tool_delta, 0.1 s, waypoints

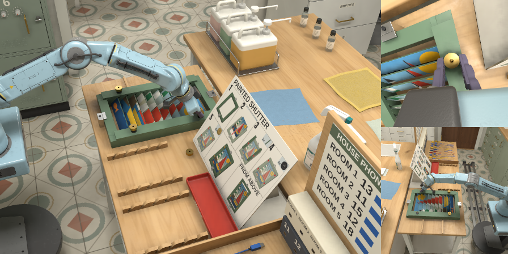R 48 1060 1272, 52 85 13, 23 0 -97, 26. Base. Camera 1968, 1 67 74, 100 -2 0

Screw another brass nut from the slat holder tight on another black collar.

R501501501494500509474 B500500500
